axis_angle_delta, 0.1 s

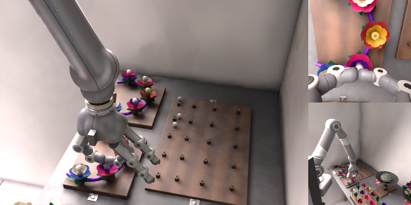R 373 -238 876, 0 0 -100, 70 -72 0, 0, tips 0 -14 154, 30 117 163, 0 7 156, -30 117 163. Base. Camera 125 -850 1565, 43 67 -61, 84 -54 0

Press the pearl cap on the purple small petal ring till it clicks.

position: 0.1 0.0 -1.7; rotation: 0.38 0.88 0.27 0.2; thumb: 0.0 0.1 0.2; index: 0.0 -0.1 0.1; middle: 0.0 -0.2 0.2; ring: 0.0 -0.1 0.0
base: 0.0 0.0 0.0
